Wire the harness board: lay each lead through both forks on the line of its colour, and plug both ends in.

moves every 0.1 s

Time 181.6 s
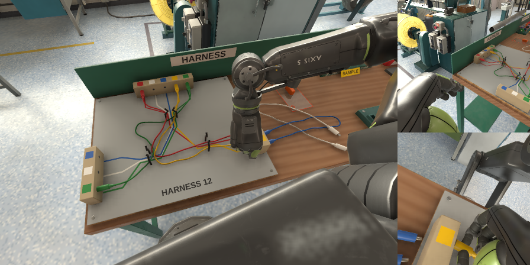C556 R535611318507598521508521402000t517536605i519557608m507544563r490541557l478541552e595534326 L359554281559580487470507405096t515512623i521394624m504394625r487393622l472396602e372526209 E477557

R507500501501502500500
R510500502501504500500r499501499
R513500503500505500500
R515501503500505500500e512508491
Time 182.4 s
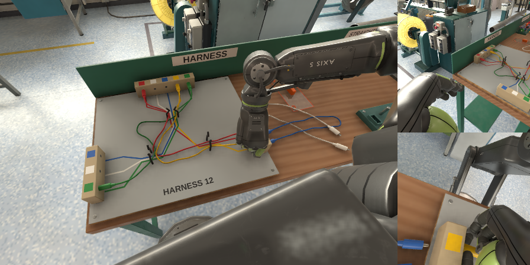C556 R540611319509597521497521402000t512538604i518558608m507545563r490542556l478541551e603538322 L360554281559580488470507405096t515512623i521394624m504394625r487393622l472396602e373526210 E477557

R511501503
R510502503
hold
R507501504
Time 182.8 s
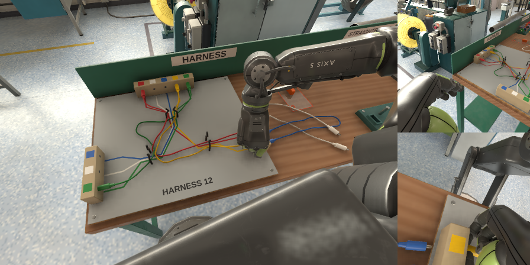C556 R540611319509597521498521402000t511538604i518558608m507545563r490542556l478541551e603538322 L360553281559580488470507405096t515512623i521394624m504394625r487393622l472396602e372526210 E477557

hold
R507500504
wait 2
R506500503t505510494i503487492
R506500503500500500500t500499500i500499500
R504500502500498501500t500498500i500502500
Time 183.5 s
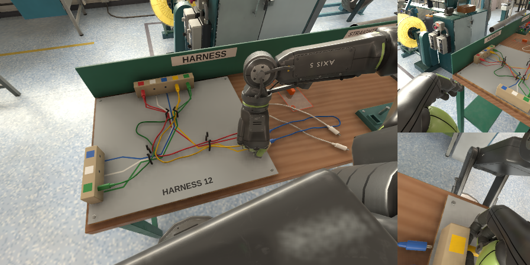C556 R540611319509597521499521402000t510538604i518559608m507545563r490542556l478541551e602538322 L360553281559580488470507405096t515512623i521394624m504394625r487393622l472396602e372526210 E477557

R502499500500497501500t501495501i500503500
R499495499499497501500t502491502i499506499m500499503r500499502l500499502
R496489498499495500500t506490503i499506499m500499506r501497503l500499504
R493482500499491500500t508491503m500500507r500499506l500499503
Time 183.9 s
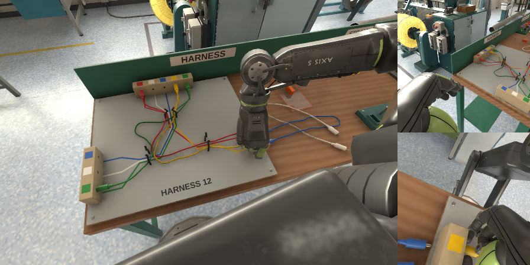C556 R538609318508597521505521402009t511530606i517565608m507544565r490541558l478541553e599537323 L359553281559580487470507405096t515512623i521394624m504394625r487393622l472396602e371526209 E477557

R491478504499486500500t509495501i500501500m500500506r500499504l501499505
R490480509498479500500t503500500i500499500m500500506r500500503
R490484513497474500500t500503499r500500502l501499504
R489487515497470499500r500500502l500500502
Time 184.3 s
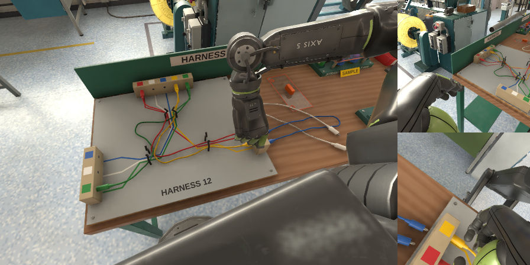C556 R534602321503598520528518406013t519526607i517566608m507543572r490540562l478540557e592533328 L359553281559580487470507405096t515512623i521394624m504394625r487393622l472396602e371526210 E477557

R489489516497468498500r500500502e470488515
R488490516497467497500r500500502l500500501e469489514
R488490516498468497500r500500502e472490511
R490491514499471498500
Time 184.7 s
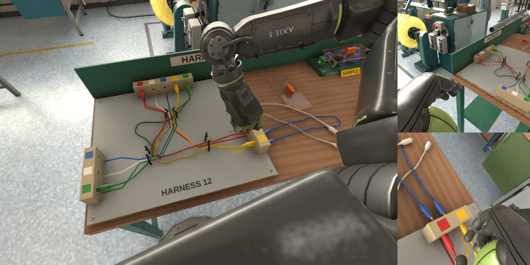C556 R528597329497599514574512434010t517529606i517565608m507544574r490540565l478539559e579528333 L359554280559580487470507405096t515512623i521394624m504394625r487393622l472396602e372526209 E477557

R492491512499476498500
R495494509499483498500e486492503
R497497505500489499500e490492501
R499498502e495494500
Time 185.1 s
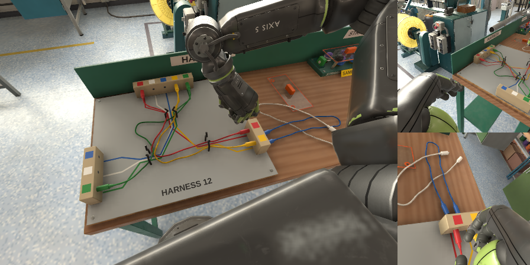C556 R525594334495599512590509457010t517529606i517565608m507544574r490540566l478539560e573525335 L359553280559580487470507405096t515512623i521394624m504394625r487393622l472396602e372526209 E477557

R501499500500499500500
hold
R502500499500500500500
R501499500500499500500
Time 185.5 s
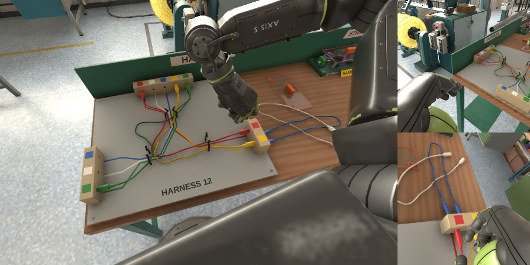C556 R525594334495599511590509458010t517529606i517565608m507544574r490540566l478539560e573524335 L359553280559580487470507405096t515512623i521394624m504394625r487393622l472396602e372526209 E477557

R501499500500496500500
R501499500500491500500e497493499
R501499501500483500500e495487497
R500498503501476500500
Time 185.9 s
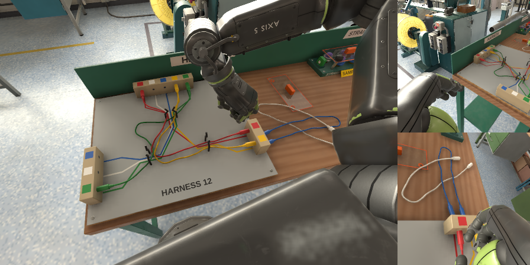C556 R525594334494599510595509471010t517529606i517565608m507544574r490540566l478539560e572522334 L359553280559580487470507405096t515512623i521394624m504394625r487393622l472396602e372526209 E477557

R500498503500470500500
R500497504500466500500
R500498504501464500500
R500498504501465500500e509496495
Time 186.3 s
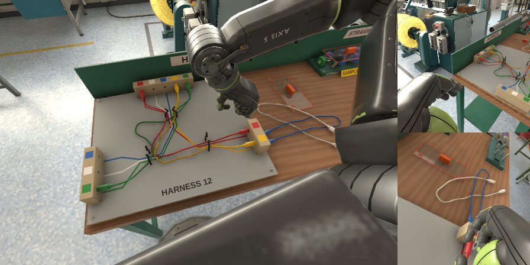C556 R524593336489599506597509521010t517529606i517565608m507544574r490540566l478539560e574521333 L359553281559580487470507405096t515512623i521394624m504394625r487393622l472396602e372526209 E477557

R500498504500464500500
R500497504500464499500
R500498504501464499500
R499498505501464500500
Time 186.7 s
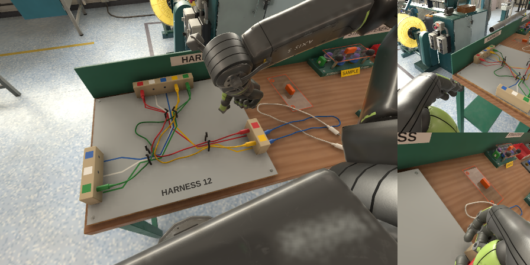C556 R523593338488599500572509568010t517529606i517565608m507544574r490540566l478539560e582521330 L359553281559580487470507405096t515512623i521394624m504394625r487393622l472396602e372526209 E477557

R499498505500464500500
R500497504500464500500
R500497504500464500500
R500498504501464500500
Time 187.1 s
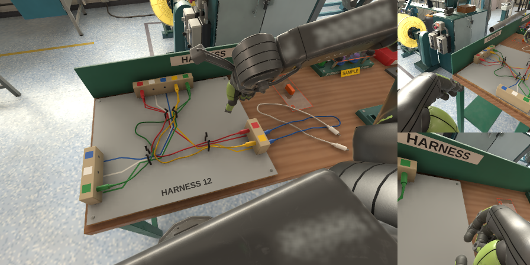C556 R522592340489599493526509596010t517529606i517565608m507544574r490540566l478539560e596527323 L359553281559580487470507405096t515512623i521394624m504394625r487393622l472396602e371526209 E477557

R500498504501464500500
R500498504500464499500
R499498504500464499500
R499498504500464500500
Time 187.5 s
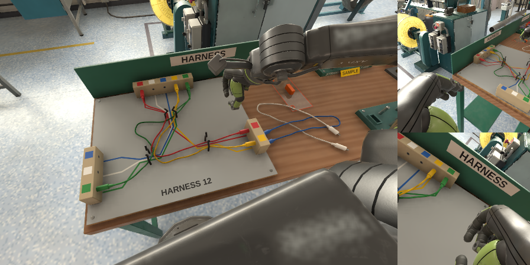C556 R521592341495599489472509596010t517529606i517565608m507544574r490540566l478539560e607534314 L359553281559580487470507405096t515512623i521394624m504394625r487393622l472396602e371526210 E477557

R499498503501467500500
R500498503501472500500e506503492
R500499502500480500500
R500499501500488500500
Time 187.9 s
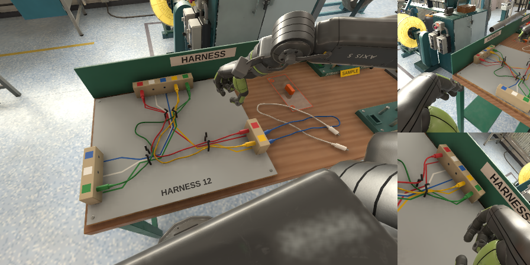C556 R521591343499599488438509578010t517529606i517565608m507544574r490540566l478539560e611537311 L359553281559580487470507405096t515512623i521394624m504394625r487393622l472396602e371526210 E477557

R501499499500494500500
hold
hold
hold
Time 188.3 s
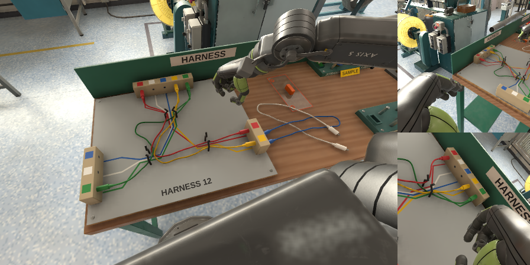C556 R521591343500599488432509573010t517529606i517565608m507544574r490540566l478539560e611537310 L359554281559580487470507405096t515512623i521394624m504394625r487393622l472396602e371526210 E477557

B498497499
B491488498
B482475496
B474463494
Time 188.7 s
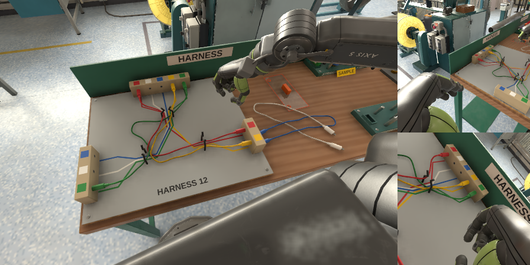C556 R522591342501599487432510573010t517529606i517565608m507544574r490540566l478539560e615537309 L360555280560579487470507405096t515512623i521394624m504394625r487393622l472396602e374526208 E477557

B469457493
B468456493
B471459493
B477467494
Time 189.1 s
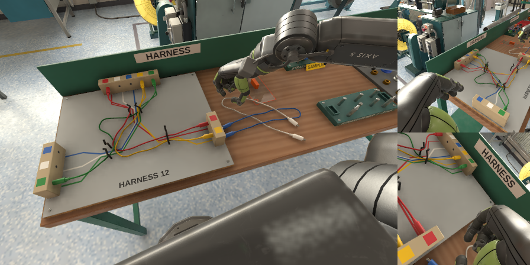C556 R520591343499599488432508573010t517529606i517565608m507544574r490540566l478539560e609537311 L359552281558580488470507405096t515512623i521394624m504394625r487393622l472396602e369526210 E477557

R494500502 B485479496
hold
hold
hold
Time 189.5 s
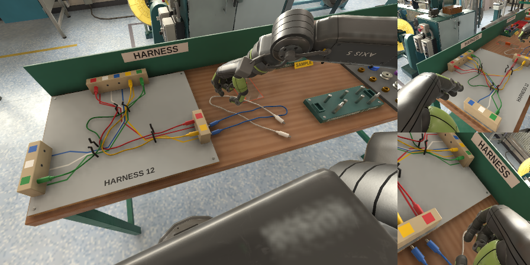C556 R520591343499599488432509573010t517529606i517565608m507544574r490540566l478539560e609537311 L358553280559580488470507405096t515512623i521394624m504394625r487393622l472396602e370526210 E477557

hold
hold
hold
hold
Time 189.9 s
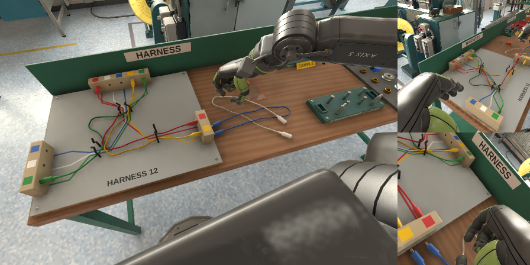C556 R521591343500599488432509573010t517529606i517565608m507544574r490540566l478539560e612537310 L360554281559580487470507405096t515512623i521394624m504394625r487393622l472396602e372526209 E477557

hold
hold
hold
R501505499
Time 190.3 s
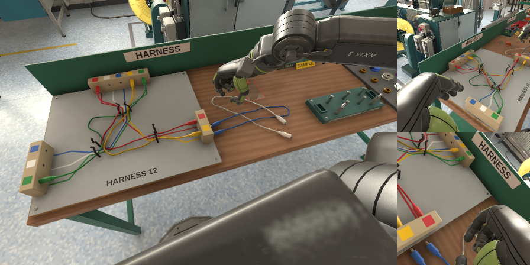C556 R521591343500599488432509573010t517529606i517565608m507544574r490540566l478539560e611537310 L359554281559580487470507405096t515512623i521394624m504394625r487393622l472396602e371526209 E477557

R501512499
R501522499
R501531499
R501535499
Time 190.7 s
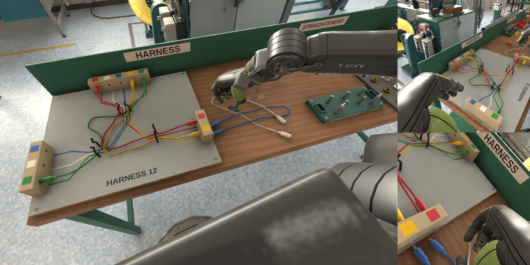C556 R520599343500599487432509573010t517529606i517565608m507544574r490540566l478539560e610539312 L359553281559580487470507405096t515512623i521394624m504394625r487393622l472396602e371526210 E477557

R500533499
R500525499
R501515499
R501506499
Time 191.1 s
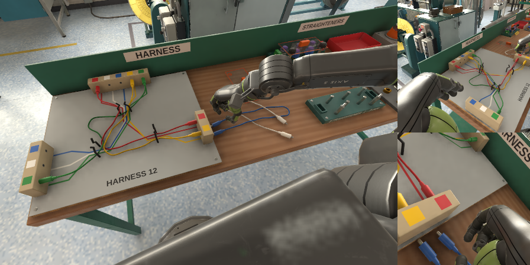C556 R520612343500599487432509573010t517529606i517565608m507544574r490540566l478539560e609541314 L359554281559580487470507405096t515512623i521394624m504394625r487393622l472396602e371526209 E477557

R501502499
hold
hold
R497502499
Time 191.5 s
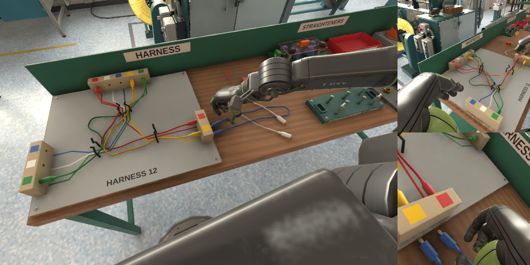C556 R520613343500599487432509573010t517529606i517565608m507544574r490540566l478539560e609542314 L359553281559580487470507405096t515512623i521394624m504394625r487393622l472396602e371526210 E477557

R493506498
R490512496500499501500
R490515496
R494513497
